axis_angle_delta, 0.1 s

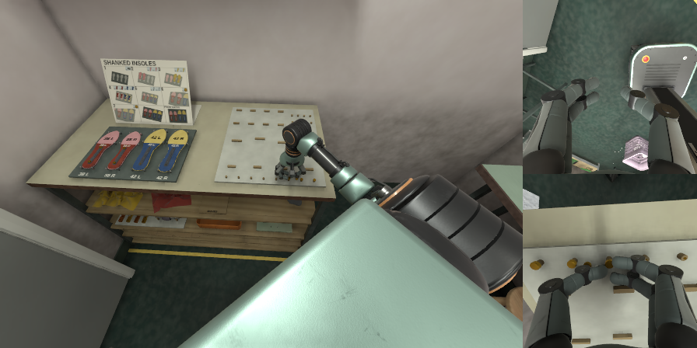R 441 -424 864, 0 0 -100, 63 77 0, 4, tips 0 -12 130, 12 11 131, -12 7 130. L 207 290 774, -3 13 -99, -11 -99 -12, 30, tips 0 24 145, 12 -23 147, -12 -23 147. Base. Head -36 52. Camera 112 -45 1512, 50 -36 -79, -59 -81 0

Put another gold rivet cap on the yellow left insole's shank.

right position: 0.0 0.0 1.4; gripper: 0.0; thumb: 0.0 0.2 -0.1; index: 0.0 -0.3 -0.1; middle: 0.0 0.0 0.0
left gripper: 3.0; thumb: 0.0 0.0 0.0; index: 0.0 0.0 0.0; middle: 0.0 0.0 0.0
base: 0.0 0.0 0.0
